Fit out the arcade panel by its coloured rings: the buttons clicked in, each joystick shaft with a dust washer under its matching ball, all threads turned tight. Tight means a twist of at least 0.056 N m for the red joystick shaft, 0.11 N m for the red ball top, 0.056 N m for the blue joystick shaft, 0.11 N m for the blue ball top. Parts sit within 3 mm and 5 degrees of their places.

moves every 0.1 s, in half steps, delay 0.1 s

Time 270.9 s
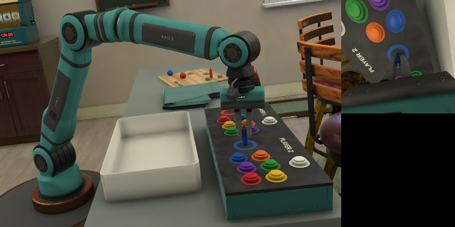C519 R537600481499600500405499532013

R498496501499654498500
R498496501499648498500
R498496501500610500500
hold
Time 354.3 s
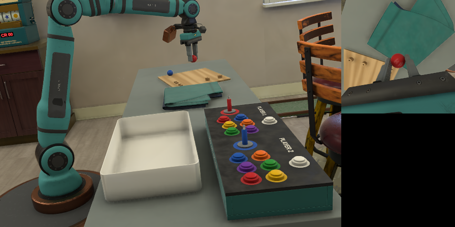C519 R516583683500600500439500420035

R523496349
R520498348
R522496347
R520496348
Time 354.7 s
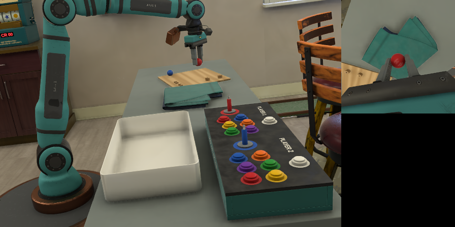C519 R520583656500600500439500420035

R522496347
R523498349
R523498349
R521498350
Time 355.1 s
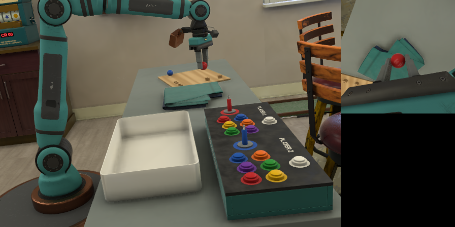C519 R524583633500600501439500420035

R521498350
R521496350
R523498349
R523498349
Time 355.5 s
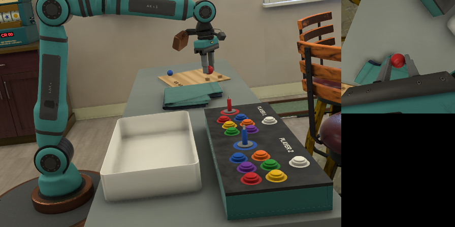C519 R528583610500600501439500420035

R524498350
R524498350
R524496350
R524498350
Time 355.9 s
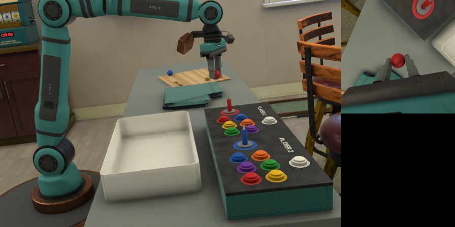C519 R532583586500600501439500420035

R522500352
R522504354
R518516371
R515528402
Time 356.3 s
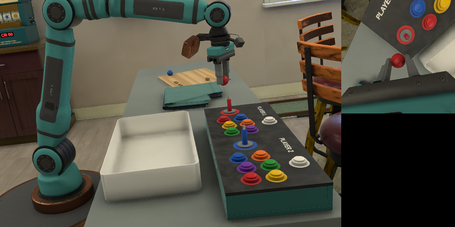C519 R536584563500600501439500421035

R507530438
R504522469
hold
hold
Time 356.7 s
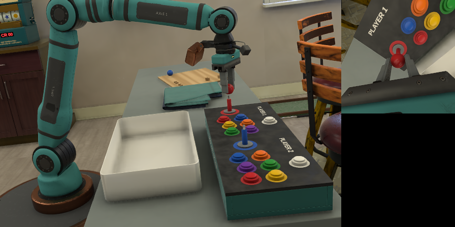C519 R538588553500600500439500421035

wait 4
R496496505
hold
hold
hold
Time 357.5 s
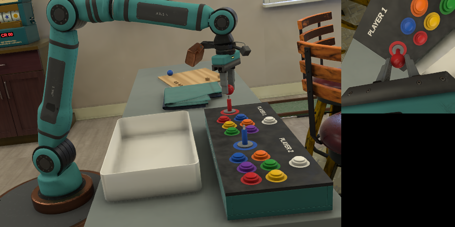C519 R537589553500600500439500421035

hold
R498500504
R498504504
R498510504
R498514501
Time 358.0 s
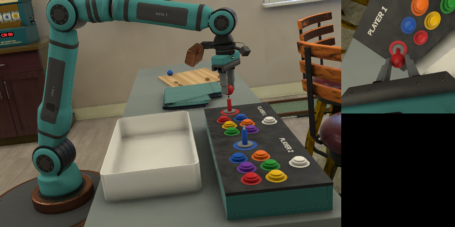C519 R537589553500600500439500421035

hold
hold
hold
hold
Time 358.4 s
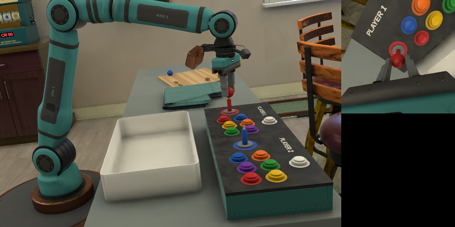C519 R537591553500600500439500421035

R498504501
R498510501500508500500
R498510501500546500500
R497506502500590500500
R498502501500626500500
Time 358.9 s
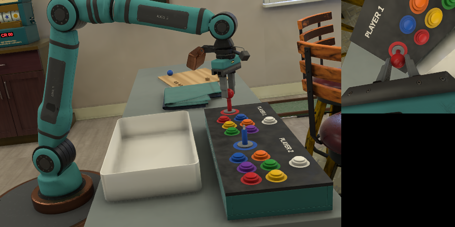C519 R537592553500600500431500428035

R498502501500642500500
R498502501500648500500
R498502501499650498500
R497502502499650498500
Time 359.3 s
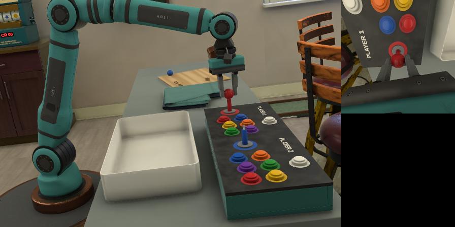C519 R537592553499600500400499494035

R497502502499650498500
R497502502500650500500
R497502502500650500500
R497502502500650500500
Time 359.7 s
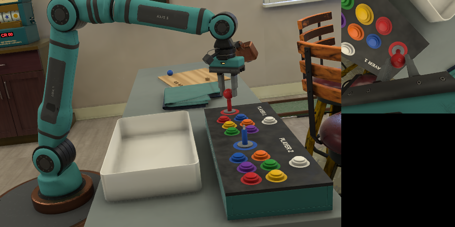C519 R538592553500600500427500568035

R497502502500650500500
R497500502500652500500
R497500502498652501500
R497500502498652501500
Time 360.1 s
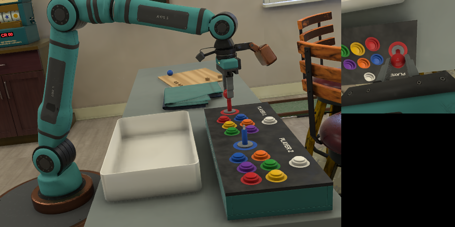C519 R538592553500600500499500600035

R497500502498650501500
R495500503500650500500
R495500503500650500500
R495500503500650500500
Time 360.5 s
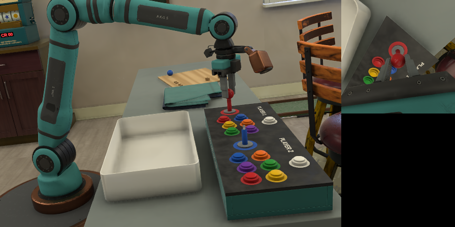C519 R538592553500600500572500570035

R496500505499650503500
R498500504501650502500
R498500504501650502500
R498500504500652500500
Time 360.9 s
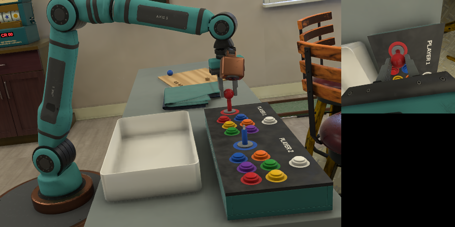C519 R537592553500600500600500496035

R498500504500652500500
R498500504500650500500
R498500504501650502500
R498500504500650500500
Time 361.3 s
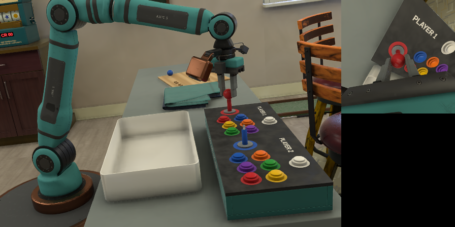C519 R537592553500600500566500425035

R498500504500644500500
R498500504500606500500
hold
hold
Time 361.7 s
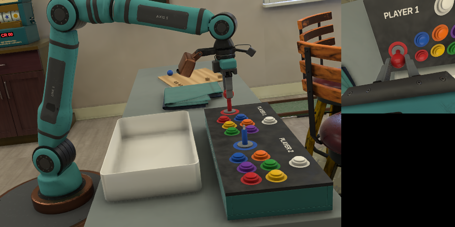C519 R537592553500600499501499400035

hold
hold
hold
R499500503500500500510
R499500503500500500508
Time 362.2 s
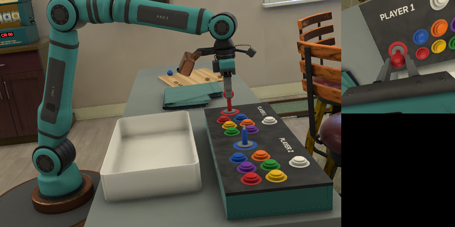C519 R537592553500600499495499400035

hold
hold
R497496502502494499500
R497496502502454499500
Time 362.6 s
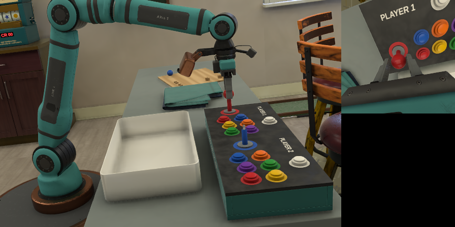C519 R537593553500600500495499400043

R497496502500408500500
R498496501500370500500
R498498501500354500500
R498498501500348500500
